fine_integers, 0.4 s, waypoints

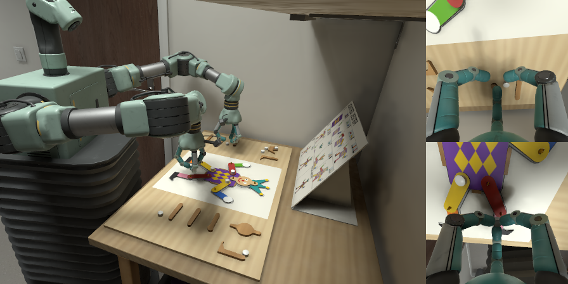R 416 66 48, 0 0 -100, -62 -78 0, 10, tips 0 -12 132, 12 7 132, -11 6 132. L 540 301 56, 0 -1 -100, -99 -17 0, 26, tips 0 21 132, 19 -11 133, -18 -10 133. Base. Camera 547 -733 547, -7 90 -44, 100 9 4
41606,6579,4759,29635,-10381,-69,1006,0,-1244,13152,1169,679,13189,-1147,639,13195,54040,30068,5591,23989,-20212,155,2604,0,2108,13238,1859,-1085,13289,-1789,-994,13253,0,0,0

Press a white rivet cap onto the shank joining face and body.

47598,7335,4479,29672,-10379,17,0,0,-44,12352,-631,-321,11689,653,-362,11695,53356,35369,3699,25992,-17697,123,2613,0,2039,13214,1824,-1052,13272,-1866,-1020,13259,1,-4,-2
